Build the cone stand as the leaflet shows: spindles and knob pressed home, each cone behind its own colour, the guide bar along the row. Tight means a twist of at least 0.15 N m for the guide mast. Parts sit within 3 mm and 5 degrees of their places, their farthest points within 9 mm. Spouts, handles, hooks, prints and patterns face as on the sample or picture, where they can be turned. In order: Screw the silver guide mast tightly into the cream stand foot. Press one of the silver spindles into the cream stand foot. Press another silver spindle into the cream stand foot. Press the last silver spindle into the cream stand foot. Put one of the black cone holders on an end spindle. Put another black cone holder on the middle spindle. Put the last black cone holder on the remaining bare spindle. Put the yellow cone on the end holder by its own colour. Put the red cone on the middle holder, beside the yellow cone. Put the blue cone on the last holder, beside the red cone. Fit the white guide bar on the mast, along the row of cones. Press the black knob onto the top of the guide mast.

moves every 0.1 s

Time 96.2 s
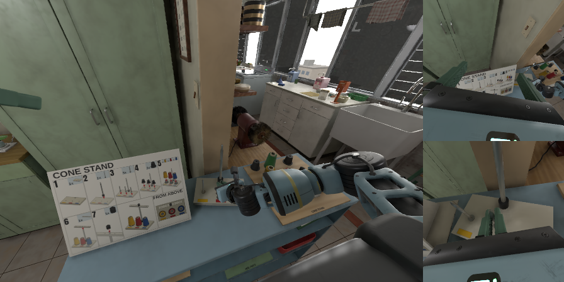C535 R510637359467556576592499540007e597572314 L414522310510553584599505484110e379496192 E483534

R500498503
L500501501
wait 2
R500500503
R500501503500500500517
R500502503
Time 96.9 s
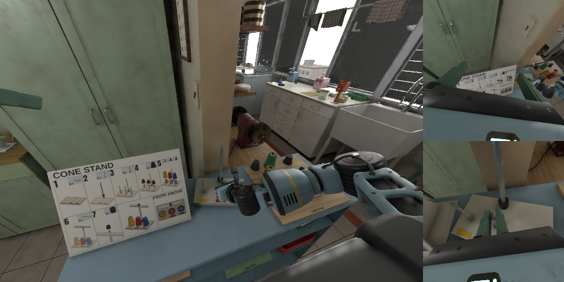C535 R510637359467556576592499540018e597572314 L414522310510553584599505484110e379496192 E483534

hold
hold
hold
hold
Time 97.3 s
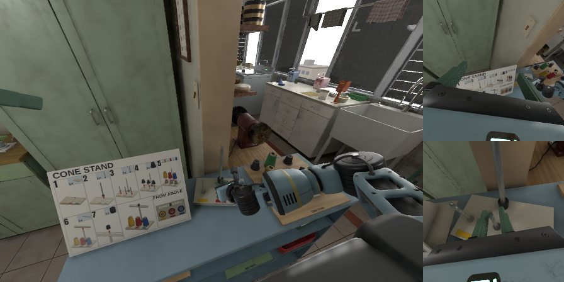C535 R510637359467556576592499540024e597572313 L414522310510553584599505484110e379496192 E483534

hold
hold
R499501499
hold
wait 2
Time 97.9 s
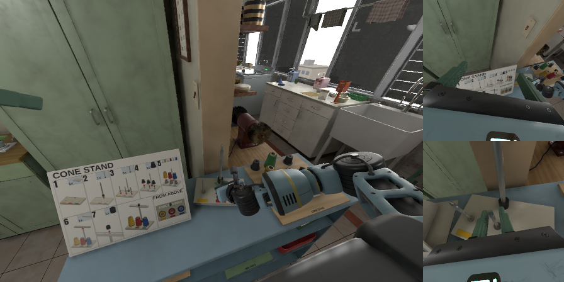C535 R510637359467556576591499540024e597572314 L414522310510553584599505484110e379496192 E483534

R500486501
R501471502500501500504
R504468503
R508473502499502500500
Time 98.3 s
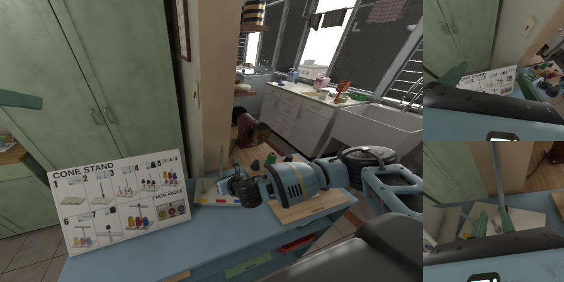C535 R511626360468556576592499539028e599567314 L414522310510553584599505484110e379496192 E483534

R517479504498503500500
R528485506498505499500
R540489508498507499500e526485485
R548492509497509499500
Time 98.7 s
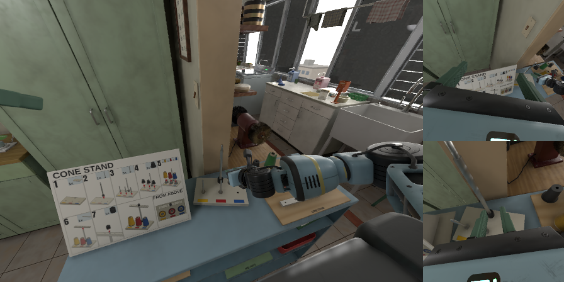C535 R525620363475559577595499531028e608561309 L414522310510553584599505484110e379496192 E483534

R552495509497510499500
R553498509497510499500
R553499510497509499500
R553499510497509499500
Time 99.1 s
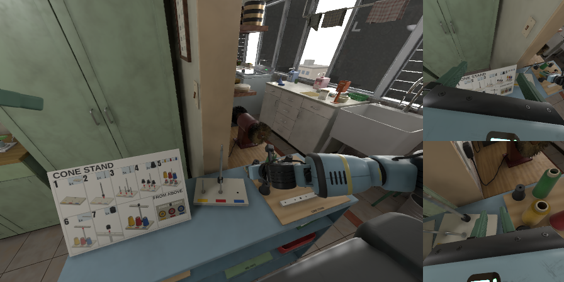C535 R549619366487563577599499517028e621558298 L414522310510554584599505484110e379496193 E483534

R553500510497510499500
R552501509497510499500
R553501509497510500500
R553501509497510500500
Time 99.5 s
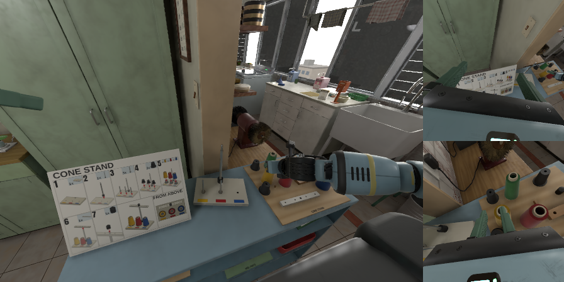C535 R572619370499566575600500502028e630556287 L414522310510553584599505484110e379496193 E483534

R553501509497510500500
R552502509497510500500
R552502509497510500500
R553502509497510500500
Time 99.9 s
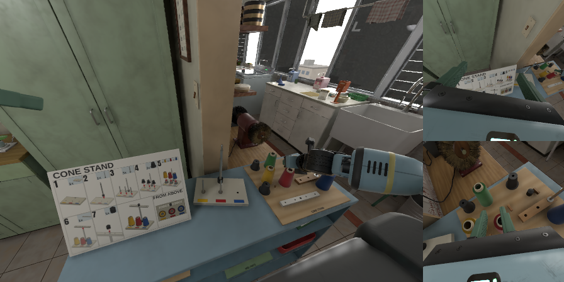C535 R592619373509569571599499488028e635555278 L414522310510553584599505484110e379496193 E483534

R552502509497509500500
R552502508497509500500
R552502508497510500500
R553502509497510500500
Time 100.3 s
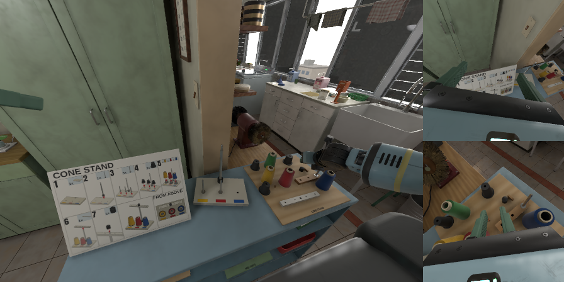C535 R619620376520573565596499472028e637555274 L414522310510553584599505484110e379496193 E483534

R552503509497510501500
R550503508498509501500
R542503507498508500500
R533502505498506500500
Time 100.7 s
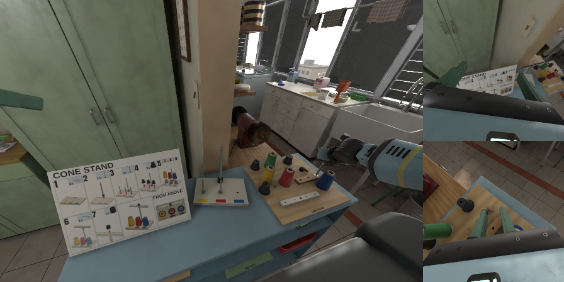C535 R639622379527576559592499460028e636555274 L414522310510554584599505484110e379496193 E483534

R517501503499503500500
hold
R500500500
hold
R500502500
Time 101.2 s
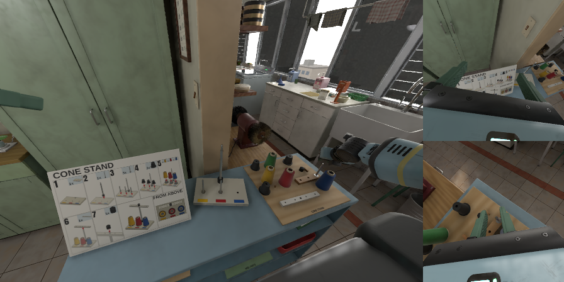C535 R642622379528576559591499459028e636555275 L414522310510554584599505484110e379496193 E483534

R501511499
R501520498
R500523498501500500500
R500521499
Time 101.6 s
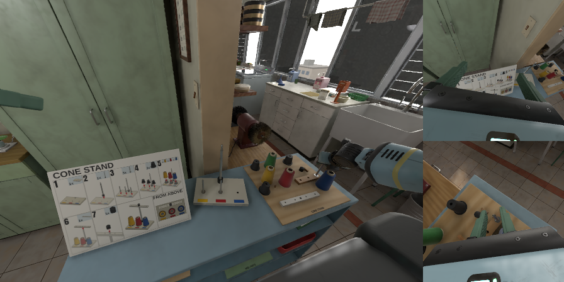C535 R642629379528576559591499459028e635556276 L414522310510554584599505484110e379496193 E483534

R500512500
R500504500
hold
R500500500500500500472
